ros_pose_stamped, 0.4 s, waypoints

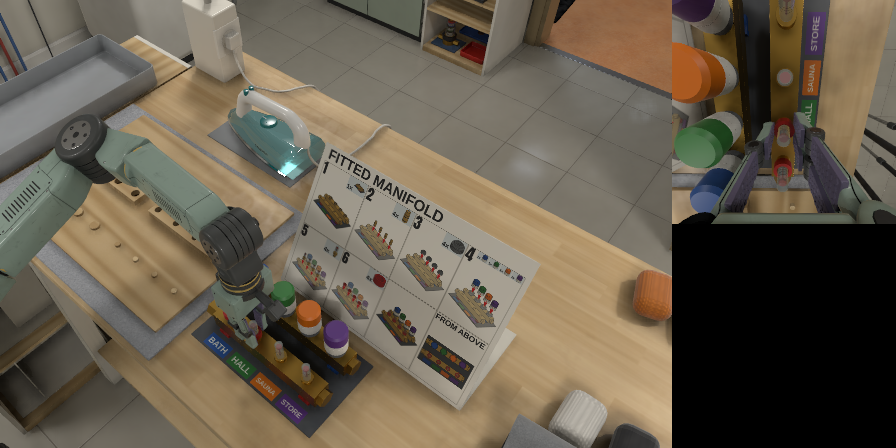R 564 -358 73, 0 -1 -100, -100 -1 0, 24. Base. Camera 260 -825 981, 48 43 -76, 65 -76 -1
pose: {position: {x: 0.5641, y: -0.3577, z: 0.0731}, orientation: {x: 0.711, y: -0.703, z: 0.003, w: 0.001}}
gripper: {position: 0.0236}
base: {forward: 0.0000, left: 0.0000, turn_left: 0.000}

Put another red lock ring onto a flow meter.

pose: {position: {x: 0.5635, y: -0.3570, z: 0.0731}, orientation: {x: 0.711, y: -0.703, z: -0.001, w: 0.001}}
gripper: {position: 0.0398}
